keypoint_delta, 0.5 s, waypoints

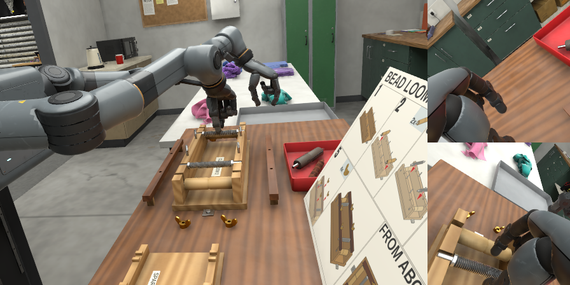R -7 278 904, 0 100 -1, 37 1 93, 18, tips 17 22 124, 26 70 125, 6 44 75, -13 40 66. L 140 250 1027, 0 100 0, -99 0 13, 18, tips 17 -22 123, 26 -70 125, 6 -43 75, -13 -40 66. Camera 370, -4 34 94, 99 10 0

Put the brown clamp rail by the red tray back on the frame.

R520461445486501501511501497t500499500i500500500m500500500r500500500 L495517460504500499495500501t500500500i500500500m500500500r500500500
